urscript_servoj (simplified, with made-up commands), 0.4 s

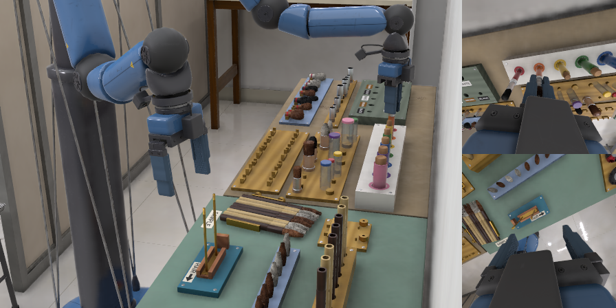R joints 23 19 99 3 -112 -22, 520 -390 200, 12 0 -99, 0 -100 0, 94. L joints 15 32 62 0 -94 -18, 607 358 117, 1 0 -100, -4 -100 0, 13. Torso joints 832. Base. Camera 1201 -1242 704, -52 76 -39, 83 56 -2
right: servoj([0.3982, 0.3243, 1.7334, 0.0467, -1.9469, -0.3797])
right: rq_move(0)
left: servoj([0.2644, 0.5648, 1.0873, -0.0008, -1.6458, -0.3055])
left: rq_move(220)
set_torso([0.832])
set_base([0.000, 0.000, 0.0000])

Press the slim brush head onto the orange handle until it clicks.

left: servoj([0.2641, 0.5653, 1.0639, -0.0010, -1.6218, -0.3054])
left: rq_move(190)
